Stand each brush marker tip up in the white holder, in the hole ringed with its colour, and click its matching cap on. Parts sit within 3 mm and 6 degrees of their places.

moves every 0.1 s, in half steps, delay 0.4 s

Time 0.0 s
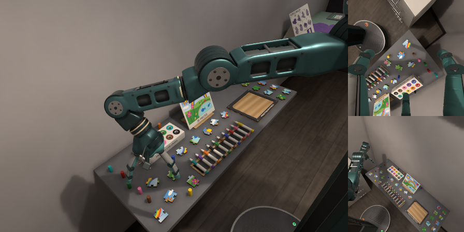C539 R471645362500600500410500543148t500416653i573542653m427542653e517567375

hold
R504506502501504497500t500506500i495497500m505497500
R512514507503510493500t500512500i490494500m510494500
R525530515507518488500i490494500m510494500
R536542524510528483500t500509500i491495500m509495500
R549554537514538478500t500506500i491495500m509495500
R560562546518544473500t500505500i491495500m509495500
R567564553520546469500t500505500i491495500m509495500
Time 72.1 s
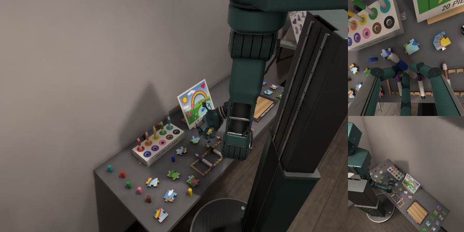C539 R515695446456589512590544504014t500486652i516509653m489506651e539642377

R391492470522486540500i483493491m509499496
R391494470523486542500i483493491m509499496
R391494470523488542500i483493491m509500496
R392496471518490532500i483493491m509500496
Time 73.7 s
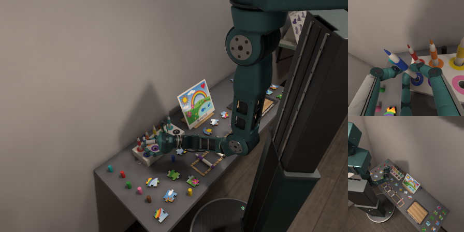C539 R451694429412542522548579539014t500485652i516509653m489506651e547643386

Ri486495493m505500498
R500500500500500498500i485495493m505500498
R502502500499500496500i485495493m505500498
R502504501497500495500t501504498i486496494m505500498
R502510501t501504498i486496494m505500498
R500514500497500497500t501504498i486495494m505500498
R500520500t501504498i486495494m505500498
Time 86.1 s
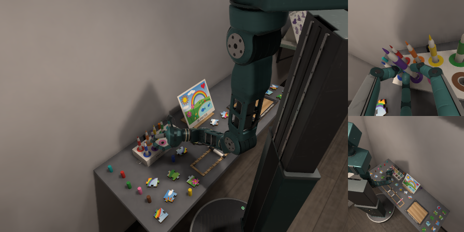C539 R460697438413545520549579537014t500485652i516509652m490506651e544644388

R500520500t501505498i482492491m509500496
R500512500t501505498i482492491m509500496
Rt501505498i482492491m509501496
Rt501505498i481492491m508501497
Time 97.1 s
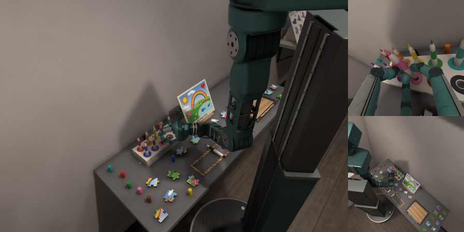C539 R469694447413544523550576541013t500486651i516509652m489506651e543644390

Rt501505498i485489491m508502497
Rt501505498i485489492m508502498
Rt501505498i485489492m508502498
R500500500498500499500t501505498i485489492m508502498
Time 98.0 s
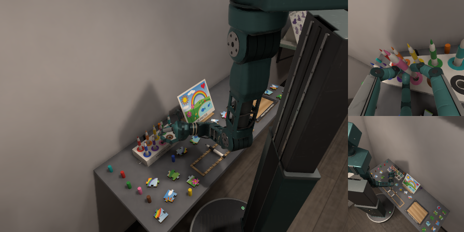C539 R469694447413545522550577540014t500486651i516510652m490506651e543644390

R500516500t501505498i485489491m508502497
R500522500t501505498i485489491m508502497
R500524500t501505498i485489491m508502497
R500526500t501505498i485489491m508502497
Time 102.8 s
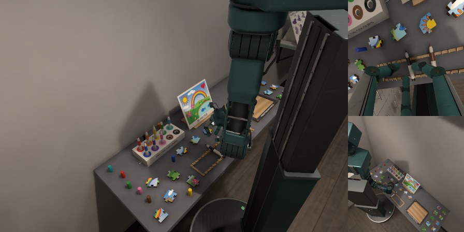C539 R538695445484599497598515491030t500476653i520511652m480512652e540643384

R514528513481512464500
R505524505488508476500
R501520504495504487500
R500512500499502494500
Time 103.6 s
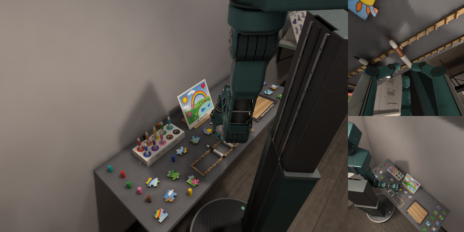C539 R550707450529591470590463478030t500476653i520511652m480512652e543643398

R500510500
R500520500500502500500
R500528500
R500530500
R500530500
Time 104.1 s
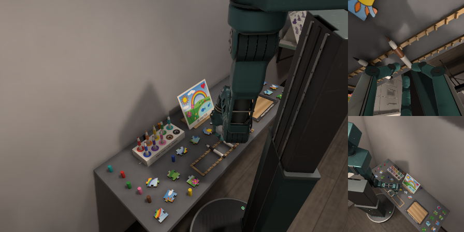C539 R550707450529591470590464478030t500476653i520511652m480512652e543643398

R500524500
R500514500
hold
hold
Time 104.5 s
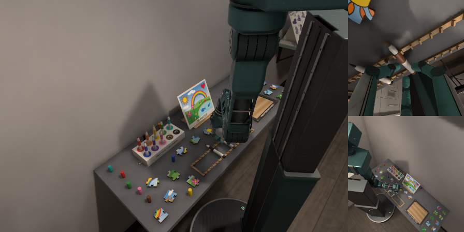C539 R550713450529591469590463477030t500476653i520511652m480512652e544643399

Rt500501501i498499500m502499500
Rt500504500i496498500m504497500
hold
R501502498t500504500i496498500m505497500
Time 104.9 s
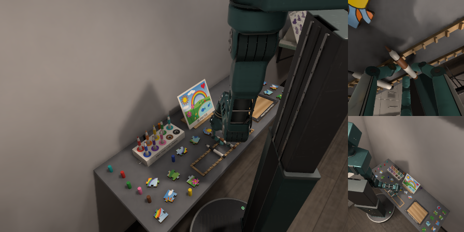C539 R550715450529591470590464477029t500478652i520511652m480512652e544643399

Rt500504501i496498500m505497500
Rt500499501i501500500
Rt500498500m505497500
Rt500503498i494497497m504498497
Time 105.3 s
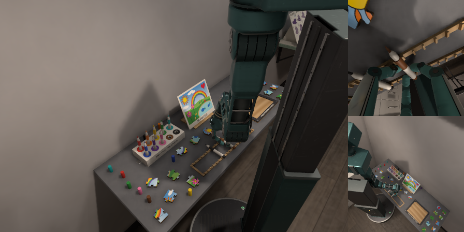C539 R550715450529591470590464477021t500482652i517510652m483510653e544643399

Rt500507497i489494495m508495495
Rt500506498i491495496m506497496
Ri492496497
Ri491495496
Rt500505498i489494495m506497497
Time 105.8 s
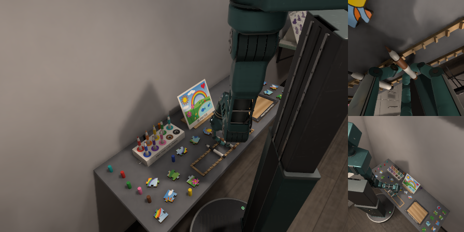C539 R550715450529591469590463477018t500483652i517510652m487507652e544643399

Rm507497497
hold
R500498500t500505498i488493495
R500488500i488493494m507497496
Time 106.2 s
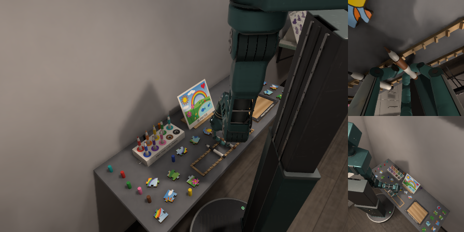C539 R550715450529591469590463477015t500485651i517510652m488507651e544643399

R500476500500500502500i487493494m507497496
R498462500506498509500m507497496
R492452500513496517500t500506497
R475446498520494530500
R457444501526490539500t500507497i485492493m508497496
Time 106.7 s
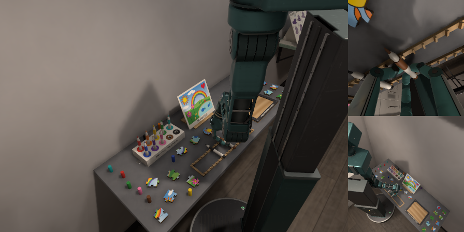C539 R550714450529591470590464477015t500485651i516510653m489506651e544643398

R435452502530488544500i485492492m509497496
R415460505532488546500i485492492m509497496
R401470506530490544500i485492492m508497496
R397476507529490542500i485492492m508498496
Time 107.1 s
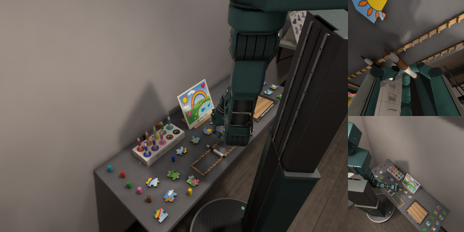C539 R546704450515597481595481477014t500486651i517510653m489506651e543644391

R395482508527490541500i484492492m508498496
R395484508526490539500i484492492m508498496
R395486508526492539500i484492492m508498496
R395486508529492540500i484492491m508499496
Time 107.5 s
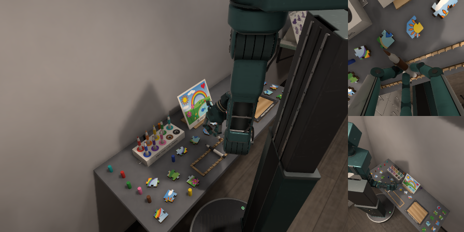C539 R528696452485599503598515485013t500486651i517510653m490506651e541643382

R393488508529490542500i484492491m508499496
R395492508532488544500i484492491m508499496
R407498507533488548500i484492492m508499497
R423506507533490548500i484492492m508500497
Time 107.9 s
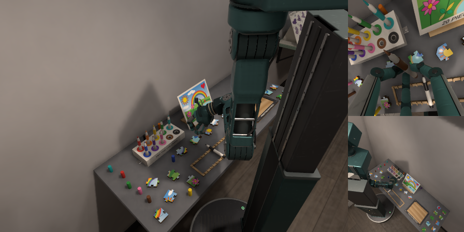C539 R505692454458589519590543497013t500486651i517510653m490506651e543642376

R448514507529490542500i484492492m508500497
R468520504523492535500i484492491m508500497
R486520501516494523500i484492491m508500497
R496518501509498512500i484492491m508500497
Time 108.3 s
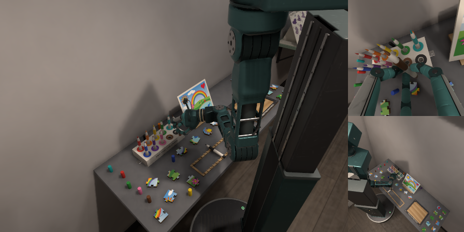C539 R484690456432566531572567516013t500486651i517510653m490506651e545643379

R500512500503498505500i484492491m508500497
Ri483492491m508501497
Ri483492491m507501497
Rt501505497i483492491m507501497
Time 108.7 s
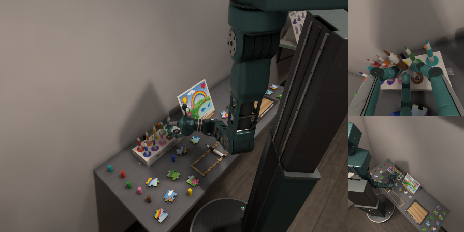C539 R478693457418545536556577530013t500486651i517510652m490506651e543644388

Ri483492491m507501497
Ri483492491m508501497
Ri483492491m507501497
Rt501505498i483492491m507501498
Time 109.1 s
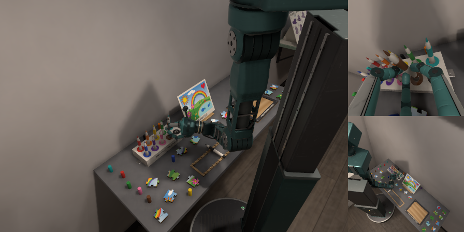C539 R478694457417543536554578531013t500486651i517510652m490506651e543644389

Rt501505498i483492491m507501498
R500500500498500499500t501505498i483492491m507501498
R500500500497500495500t501505498i483492491m507501498
R500502500494500493500t501505498i483492491m507501498
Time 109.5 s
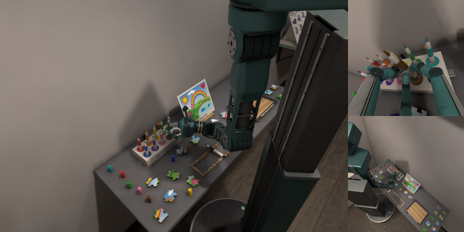C539 R478694457417543536554578531013t500486651i517510652m490506651e543644389

R498504500494502493500t501505498i483492491m507501498
R498506500494502493500t501506497i483492490m507501497
R500510498495500495500t501506497i483492491m507501497
R500516500t501505497i483492491m507501497
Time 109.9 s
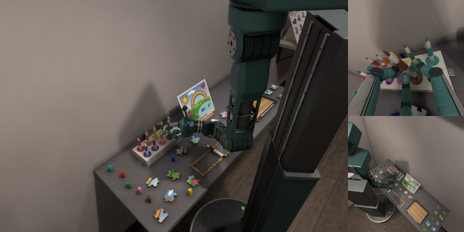C539 R478694457419546535556577529013t500486651i517510652m490506651e543644388

R500524500t501505498i483492491m507501497
R500528500t501505498i483492491m507501498
R500528500t501505498i483492491m507501498
R500524500t501505498i483492491m507501498
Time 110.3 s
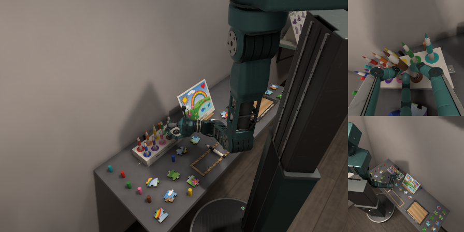C539 R477697456420550534559576526013t500486651i516509652m490506651e543644388

R500522500t501505497i483492491m507501497
Rt501505497i483492491m507501497
R500506500500500498500t501505497i483492491m506501497
Rt501505498i483492491m506501498
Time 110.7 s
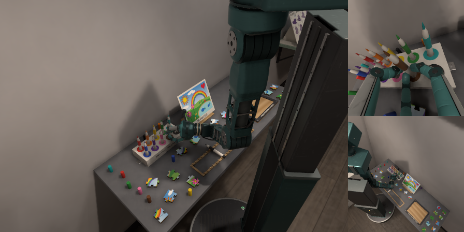C539 R477702456420550534559576526013t500486651i516509652m490506651e542644393

Rt501505498i483492491m506501498
Rt501504499i487494494m504501499
R500508500t500501499i495498498m501500499
Rt500499500i501500500m499500500
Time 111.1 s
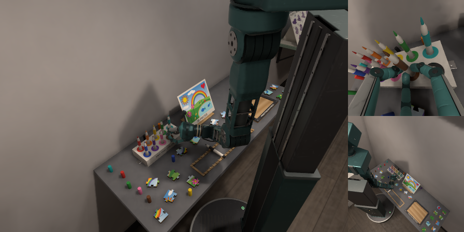C539 R477703457420550534559576526013t500486651i517510652m490506651e542644394

R500504500m498501500
R500498500t500498500i501500500m496502501
R500492500t500497500i501500500m495503501
R500490500t500493500i504502499m490506501
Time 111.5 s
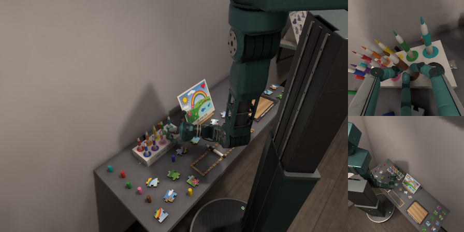C539 R477704456420550533559576526014t500486651i518510653m491505651e542644394

R502488500t500492501i505503499m488507501
R505488497i503502500m491505501
R515488492t500496501i501500500
R522486490
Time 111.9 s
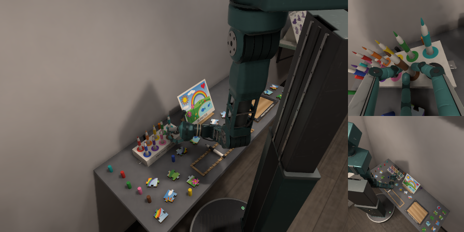C539 R477703457421551533559576526021t500482651i520511653m487508651e543644392

R530484488
R530484488t500499500
R518490491
hold
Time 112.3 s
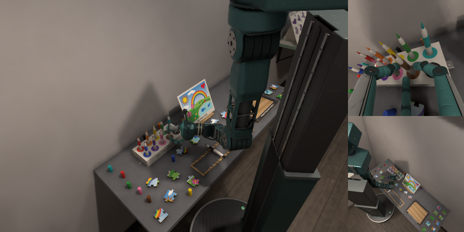C539 R480700455421551533559576526034t500475652i523513652m478513652e543644389

R500500500
hold
R502498500t500502500i498499500m501499500
R507490496t500502499i496498499m503498499
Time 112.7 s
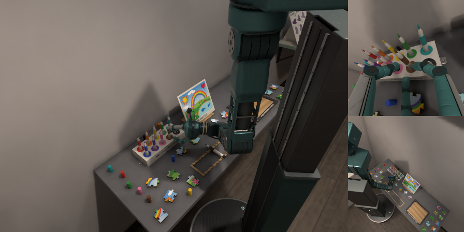C539 R484698453420551534559576526035t500475652i523513652m478513652e543643385

R515482494500500498500t500501500i499499500m501499500
R532482490496502491500t500502499i497498499m503498499
R549490482487504483500t500505498i493496497m507496497
R562500476477508467500t500500501i499500500m501500500
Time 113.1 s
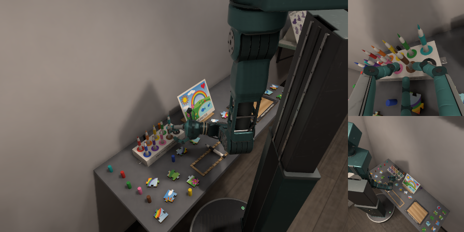C539 R485697453420551533559576526032t500476652i521512652m479512652e543643384

R570506474468512454500t500502500i496498499m504498499
R578508472464514447500t500497502i504502502m496502502
R583510471464514445500
R585510470463514443500
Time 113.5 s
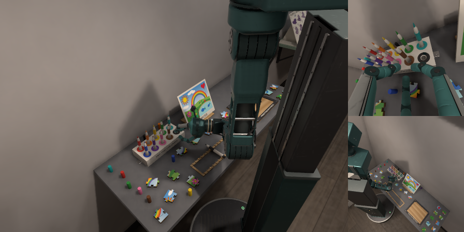C539 R494695450429563531570570518022t500479651i516509650m484509650e541642376

R583510471463514443500m498501501
R580510474461514444500
R574512475462514446500
R561514481462512446500
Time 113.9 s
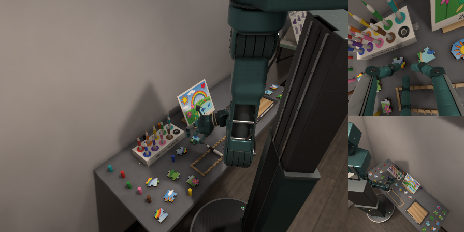C539 R512698443461591516592540495029t500477653i519511652m481511652e539641370

R549518483464512445500
R533522492467512451500
R517524496473510459500
R506522499483506471500
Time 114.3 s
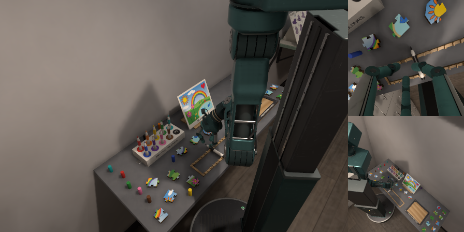C539 R529701437500600491598499480030t500476653i520511652m480512652e542642373

R502520500490502484500
R502512500
hold
hold
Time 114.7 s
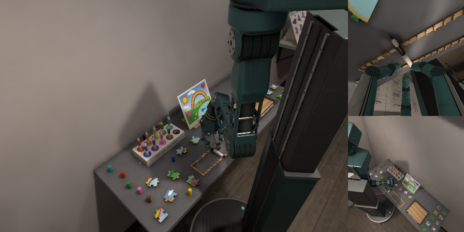C539 R534705435527592471591466477030t500476653i520511652m480512653e544643382

hold
R498502500
hold
hold
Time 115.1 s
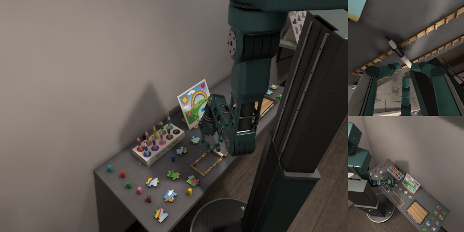C539 R535706435529591470590463478030t500476653i520511652m480512653e544643384

hold
R500508500500502500500
R500520500498502500500
R500528502
R500532502
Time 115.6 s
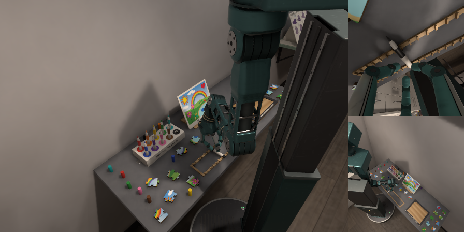C539 R535707435529591470590463478030t500476653i520511652m480512653e544643384

R500530500
R500524500
R500514500
hold
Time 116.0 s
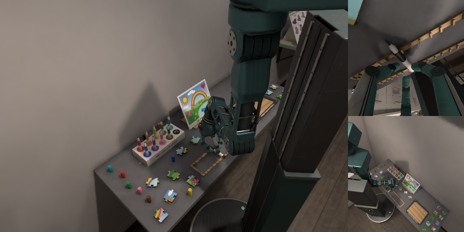C539 R535712436529590469590463477030t500476653i520511652m480512653e544643385

hold
Rt500501501i498499500m502499500
Rt500503501i496498500m504497500
Rt500504501
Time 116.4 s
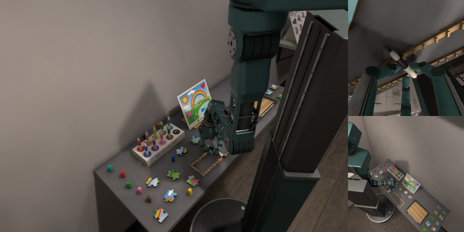C539 R534715436529591469590464477029t500478652i520511652m480512653e544643386

Rt500504500i496498500m505497500
Rt500505500i496498500m505497500
Rt500499500i501500500
Rt500499500m505497500
Rt500503498i494497497m504498497
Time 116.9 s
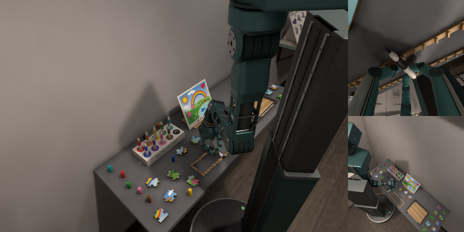C539 R535715436529591469590464477021t500482652i517510653m484509653e544644385

Rt500508497i489493495m508496495
Rt500510496i486492494m511494493
Rt500506498i490494496m508496496
Ri489494495
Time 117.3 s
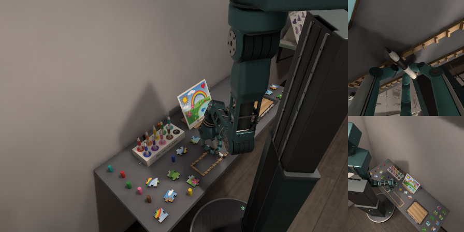C539 R535715435529591469590463477018t500483652i518510653m487507653e544643385

hold
Ri488493494
hold
R500498500t500505498i487493494
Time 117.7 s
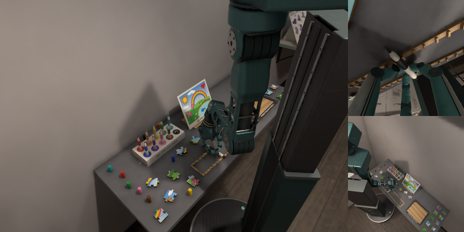C539 R535715435529591469590463477014t500486652i517510653m489506651e544643385

R500488500m507497496
R500476500502500501500t500506497i487493493m508497496
R498468500508500508500i486493493m508497496
R495466503515498519500i486493493m508497496
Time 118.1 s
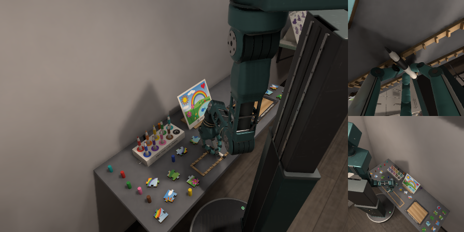C539 R535715435529591469590463477014t500486652i517510653m489506651e544643385

R484466508524496529500i486493493m508497496
R469466518532494537500i486493493m508497496
R450468529537492542500t500506497i485493493m509497496
R436470539538492544500t500507497i485492493m509497496
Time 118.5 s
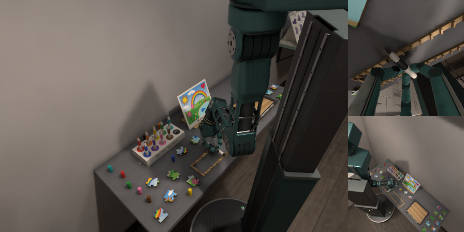C539 R534709436523594474593471476014t500486651i517510653m489506651e544643381

R425470546538494544500i485492493m509497496
R418468551538494546500i485492493m509497496
R414468552538494546500i484492492m509497496
R412468553538492544500t500506497i484492492m509498496
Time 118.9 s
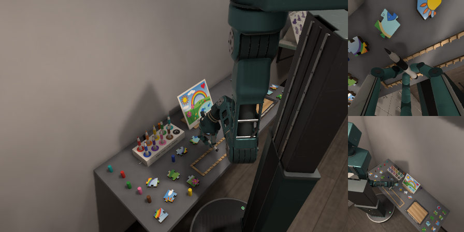C539 R524703442495600499597505478014t500486651i517510653m489506651e543642373

R414468552538492546500i484492492m509498496
R420472551538492546500i484492492m509498496
R430482542538492546500i484492492m509498496
R441492535538492546500i484492492m509499496
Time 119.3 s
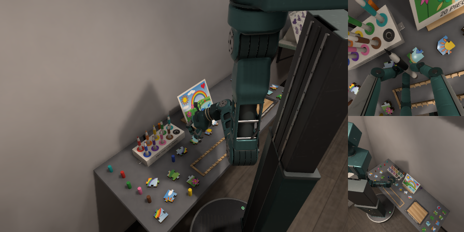C539 R505696454464590525591540488013t500487651i517510653m490506651e543642372

R461504524535494541500i484492492m509499496
R477514516529496534500i484493492m509499496
R489518507520498524500i484493492m509499496
R497518503512498514500i483492491m509499496
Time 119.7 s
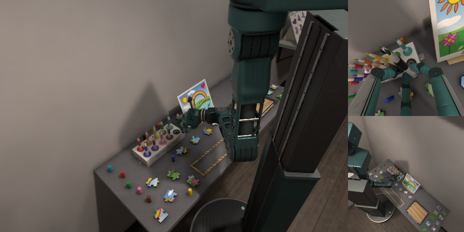C539 R489691463437564543573567508013t500487651i517510653m490506651e544643378

Ri483492491m509500496
R500504500i483492491m509500496
R500500500500500500500i483493491m509500496
Ri483493491m509500496
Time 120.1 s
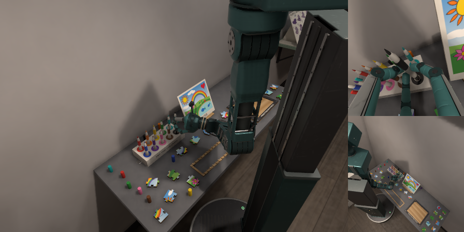C539 R486693466426544550560578520013t500487651i517510653m490506651e543644386

Ri483493491m509500496
Ri483493491m509500496
Ri483493491m509500496
Ri483493491m509500496
Ri483493491m509500496
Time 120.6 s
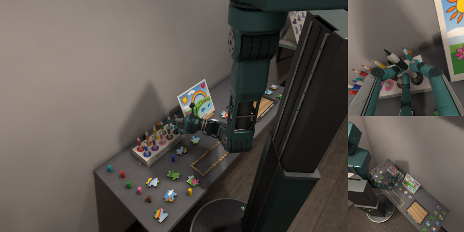C539 R486694466425544550559578521013t500487651i517510652m490506651e543644387

R500502500498500499500i483493491m509500496
R500506500495500497500i483493491m509500496
R500510500495500495500i483493491m508500496
R500514502495500497500i483493491m508500496
R500518502498500499500i483493491m509500496
R500524500i483493491m509500497
R500526500t501505497i483493491m509500497
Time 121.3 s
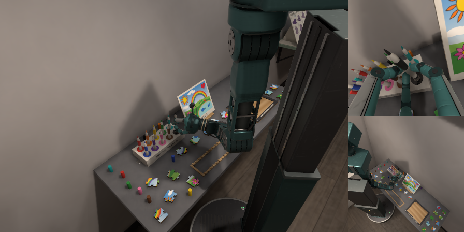C539 R486695466426546549560577519013t500487651i517510652m490506651e543644387

R500526500t501505497i483493491m509500497
R500524500t501505497i483493491m508500496
R500522500i483493491m508500496
R500514500i483493491m508500496
